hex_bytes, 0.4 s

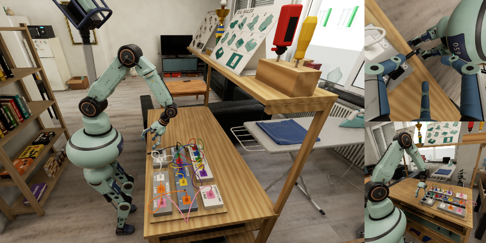R -198 640 862, -55 84 -6, -51 -28 81, 79, tips 0 -54 147, 39 22 147, -38 22 147. Base. Camera 1580, 0 50 87, 100 0 0

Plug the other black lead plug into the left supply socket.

8017CA831800800800AFF8008BB80075E7A88018967A8802800800800
